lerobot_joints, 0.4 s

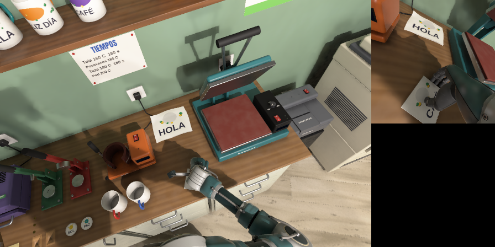R joints -16 46 -18 115 12 -61 62, 380 -261 19, -8 14 -99, 91 -38 -13, 43, tips 15 18 125, 21 75 125, 4 76 126, -12 76 121, -28 78 110. Torso joints 842. Camera 79 -231 951, 52 -7 -85, -33 -94 -12
{"j1.pos": -15.5, "j2.pos": 45.8, "j3.pos": -17.6, "j4.pos": 114.8, "j5.pos": 12.1, "j6.pos": -61.3, "j7.pos": 62.4, "grip.pos": 45, "thumb_x.pos": 15.2, "thumb_y.pos": 17.9, "thumb_z.pos": 124.8, "index_x.pos": 21.0, "index_y.pos": 75.3, "index_z.pos": 124.9, "middle_x.pos": 4.4, "middle_y.pos": 76.0, "middle_z.pos": 125.5, "ring_x.pos": -12.4, "ring_y.pos": 75.6, "ring_z.pos": 121.4, "little_x.pos": -27.8, "little_y.pos": 78.1, "little_z.pos": 109.6, "t1.pos": 842.5}

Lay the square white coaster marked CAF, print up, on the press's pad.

{"j1.pos": -24.5, "j2.pos": 46.6, "j3.pos": -16.8, "j4.pos": 121.1, "j5.pos": 6.0, "j6.pos": -61.2, "j7.pos": 67.3, "grip.pos": 45, "thumb_x.pos": 15.0, "thumb_y.pos": 18.0, "thumb_z.pos": 124.8, "index_x.pos": 21.0, "index_y.pos": 75.4, "index_z.pos": 124.9, "middle_x.pos": 4.4, "middle_y.pos": 75.6, "middle_z.pos": 125.6, "ring_x.pos": -12.3, "ring_y.pos": 75.1, "ring_z.pos": 121.5, "little_x.pos": -27.8, "little_y.pos": 78.1, "little_z.pos": 109.6, "t1.pos": 842.9}
